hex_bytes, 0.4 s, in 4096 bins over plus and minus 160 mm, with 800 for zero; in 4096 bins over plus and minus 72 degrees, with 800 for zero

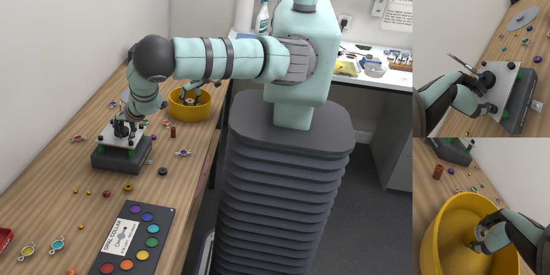R -8 780 1371, 0 100 0, -100 0 -8, 25, tips 13 21 104, 20 58 105, 5 58 105. L -198 698 994, 1 100 0, 81 -1 -58, 21, tips 12 -25 103, 20 -57 105, 6 -58 105. Base. Camera 822, 4 57 82, 100 -7 0

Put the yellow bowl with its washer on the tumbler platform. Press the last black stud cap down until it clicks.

802807805800800800E4480784E7DF8017DB7F98017D57F87FA7E97A1800800800ACE8078107FF800800800800800800800800800
